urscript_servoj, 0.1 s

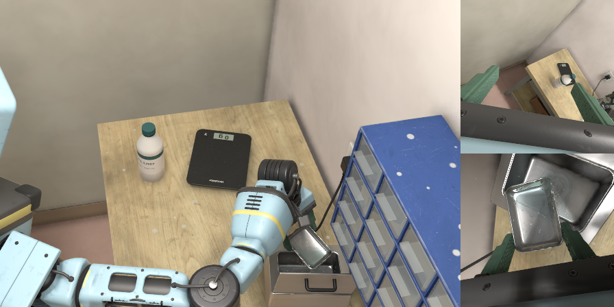R joints 136 79 -101 83 71 -93 -58, 477 -660 145, 4 -36 -93, -86 46 -22, 69. L joints 56 105 29 128 -64 65 52, 383 298 461, 77 -39 -50, -20 -90 39, 110. Torso joints 362. Camera -326 -759 1296, 63 23 -74, 39 -92 5
servoj([2.3805, 1.3821, -1.7691, 1.4432, 1.2425, -1.6288, -1.0144]) # right
rq_move(96) # right
servoj([0.9793, 1.8294, 0.5107, 2.2315, -1.1153, 1.1327, 0.9048]) # left
rq_move(0) # left
set_torso([0.362])

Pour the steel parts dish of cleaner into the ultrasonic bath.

servoj([2.3837, 1.4218, -1.7508, 1.4861, 1.2414, -1.5919, -0.9697]) # right
rq_move(119) # right
servoj([0.9802, 1.8288, 0.5106, 2.2317, -1.1154, 1.1335, 0.9051]) # left
